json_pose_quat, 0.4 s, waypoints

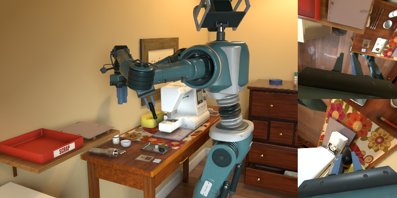R 507 -184 949, -27 -18 -95, 69 65 -32, 25. L 357 329 1098, 0 0 -100, -1 -100 0, 23. Base. Camera -393 1389 1382, 49 -85 -21, -87 -50 -2
{"right": {"position": [0.507, -0.184, 0.949], "rotation": [0.091, -0.397, -0.903, 0.137], "gripper": 0.025}, "left": {"position": [0.357, 0.329, 1.098], "rotation": [0.001, -1.000, 0.003, -0.001], "gripper": 0.023}, "base": [0.000, 0.000, 0.000]}

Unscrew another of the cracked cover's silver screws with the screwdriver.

{"right": {"position": [0.507, -0.184, 0.950], "rotation": [0.023, -0.748, -0.643, 0.163], "gripper": 0.000}, "left": {"position": [0.357, 0.328, 1.098]}}
